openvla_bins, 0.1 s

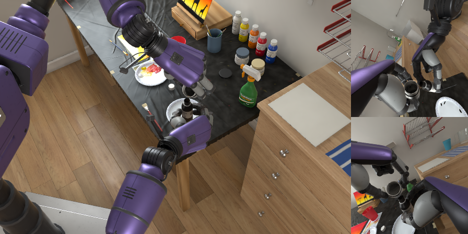R 50 -23 1443, -12 -40 91, 99 -16 6, 39, tips 26 49 217, 41 113 219, 11 114 219, -17 75 98, -39 73 89. L 68 -115 1393, 28 28 92, -82 -43 38, 63, tips 26 -37 218, 41 -125 219, 10 -125 219, -17 -74 98, -39 -73 89. Camera 1339, -5 -60 -80

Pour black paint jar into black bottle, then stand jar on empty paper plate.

128 128 128 128 128 128 36 128 128 128 128 128 128 128 128 128 128 128 128 128 128 128 127 123 129 122 125 127 73 128 128 128 128 128 128 128 128 128 128 128 128 128 128 128
